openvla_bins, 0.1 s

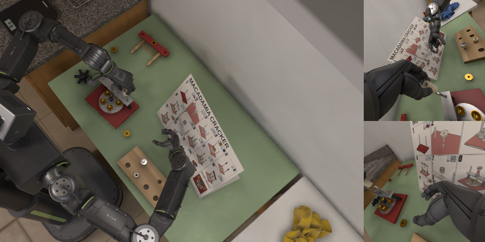R -88 64 1478, -82 -21 53, 54 -58 61, 48, tips 12 9 105, 20 69 105, 6 70 105, -8 34 56, -18 33 50. L -221 -119 1442, -4 33 94, -95 -31 7, 12, tips 13 -25 105, 20 -51 106, 5 -49 105, -8 -35 47, -18 -36 43. Base. Camera 1550, 4 -33 -94

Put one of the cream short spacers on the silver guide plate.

128 128 128 128 128 128 150 128 128 128 128 128 128 128 128 128 128 128 128 128 128 128 128 128 129 128 128 128 0 128 128 128 128 128 128 128 128 128 128 128 128 128 128 128 128 128 128
